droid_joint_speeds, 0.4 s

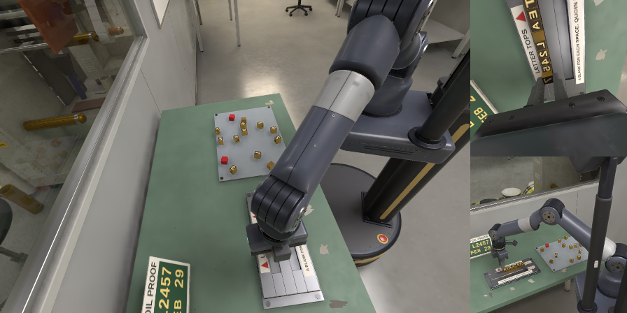R joints -67 65 51 0 64 130, 294 560 61, 0 0 -100, -89 -46 1, 20. Torso joints 527. Base. Camera 280 733 594, 27 -60 -75, -95 -30 -10

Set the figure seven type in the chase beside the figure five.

[-0.01, 0.06, -0.08, 0.02, 0.02, 0.12, 1.00, 0.000, 0.000, 0.000, 0.000]
